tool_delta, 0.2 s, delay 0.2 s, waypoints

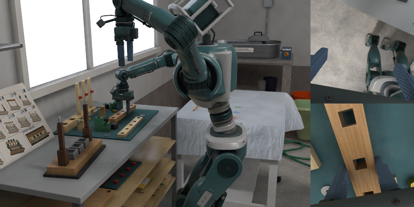R -186 573 1953, 0 100 0, -95 0 32, 40. L -109 194 1321, 0 100 0, 18 0 98, 110. Base. Camera 613, -1 26 97, 100 2 0

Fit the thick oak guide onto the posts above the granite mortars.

R534478420500500512490 L500500499 B500500500
